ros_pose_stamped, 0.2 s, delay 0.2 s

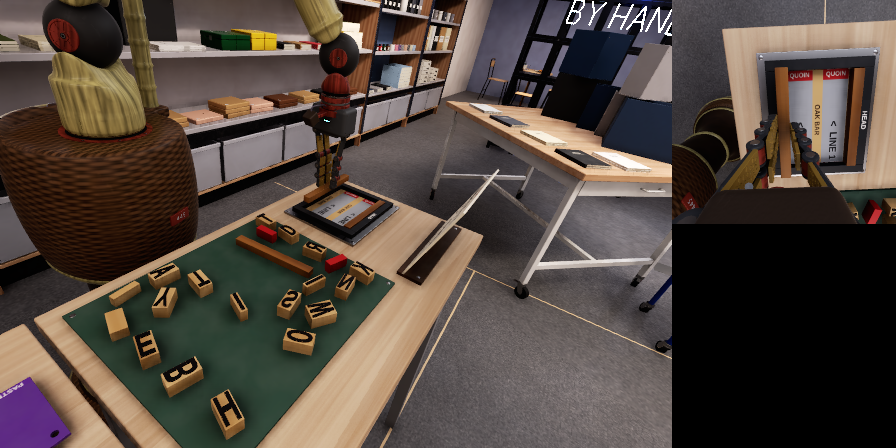R 524 163 60, 2 3 -100, 96 -28 1, 17. Base. Camera 745 -567 411, -21 82 -53, 94 32 12
pose: {position: {x: 0.5238, y: 0.1632, z: 0.0605}, orientation: {x: -0.800, y: -0.599, z: -0.016, w: 0.007}}
gripper: {position: 0.0165}
base: {forward: 0.0000, left: 0.0000, turn_left: 0.000}

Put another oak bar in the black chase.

pose: {position: {x: 0.5238, y: 0.1641, z: 0.0575}, orientation: {x: -0.801, y: -0.599, z: -0.018, w: 0.009}}
gripper: {position: 0.0137}
